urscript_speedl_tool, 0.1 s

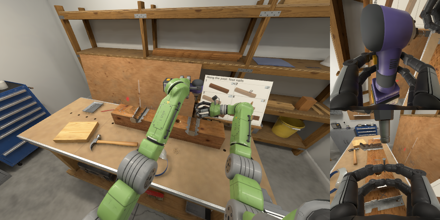R 198 455 577, -84 32 44, 47 0 88, 0, tips 18 -7 131, 18 7 131, -18 6 130, -18 -6 131. L 122 305 611, 30 36 88, -3 93 -37, 44, tips 19 38 146, 18 -22 145, -18 -24 145, -18 32 146. Base. Camera 703, 0 62 78, 100 0 0

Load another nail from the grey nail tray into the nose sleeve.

speedl(in_tool([-0.003, 0.002, -0.007, 0.00, 0.00, 0.00]), a=5) # right
rq_move(254) # right
set_thumb([0.000, 0.000, 0.000]) # right
set_index([0.000, 0.000, 0.000]) # right
set_middle([0.000, 0.000, 0.000]) # right
set_ring([0.000, 0.000, 0.000]) # right
speedl(in_tool([0.009, 0.000, 0.001, 0.00, 0.00, 0.00]), a=5) # left
rq_move(195) # left
set_thumb([0.000, 0.000, 0.000]) # left
set_index([0.000, 0.000, 0.000]) # left
set_middle([0.000, 0.000, 0.000]) # left
set_ring([0.000, 0.000, 0.000]) # left
set_base([-0.032, -0.054, -0.05])
